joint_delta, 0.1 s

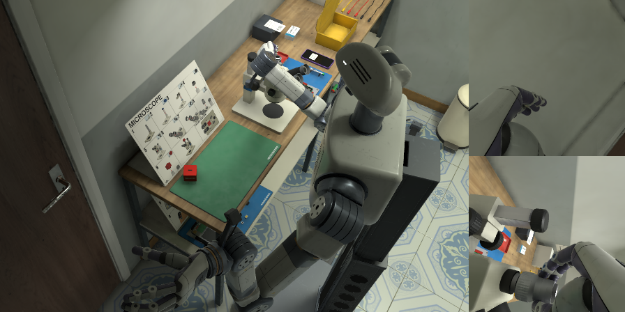R joints 3 25 17 117 -37 -102 -7, 357 -577 1097, -53 -60 -60, 73 -68 3, 25, tips 16 28 124, 24 68 125, 7 67 124, -10 43 56, -22 42 51. L joints 25 20 35 142 -15 -63 82, 416 523 1480, 95 27 17, 32 -88 -35, 96, tips 15 12 123, 21 -106 124, 4 -106 125, -13 -107 122, -28 -104 102. Torso joints 861. Base. Camera 187 784 2241, 14 -59 -79, -96 -27 4

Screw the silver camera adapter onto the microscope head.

R495496498494497508509485t503529489i498482494m499489496r500500500l500500500 B500500500
